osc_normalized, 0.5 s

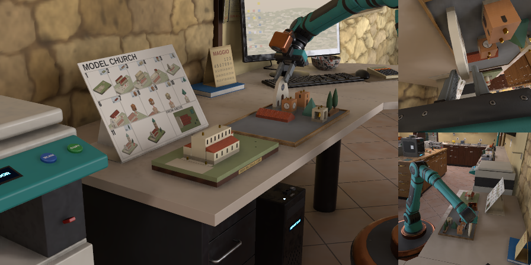R 468 -550 116, 39 59 -71, -83 55 0, 28. Camera 693 1395 535, 4 -95 -31, -100 -4 -1

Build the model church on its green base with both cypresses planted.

[0.013, 0.013, -0.090, -0.008, 0.010, 0.001, 0.49]
